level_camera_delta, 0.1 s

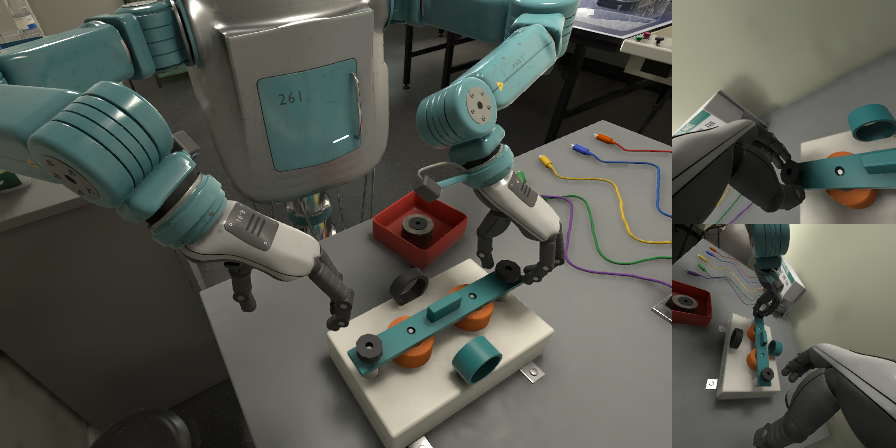R -67 324 243, 0 100 1, 99 0 -17, 78, tips 15 0 124, 21 94 126, 4 93 125. L 210 402 352, 0 100 -1, -88 1 48, 37, tips 15 -21 124, 21 -72 125, 4 -72 125. Base. Camera 523, -4 66 75, 100 6 0

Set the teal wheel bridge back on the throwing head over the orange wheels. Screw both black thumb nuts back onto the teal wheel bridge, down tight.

R500500500500500500499t500500500i500500500m500500500 L500501501501495500492t500497500i500505500m500506500 B500500500
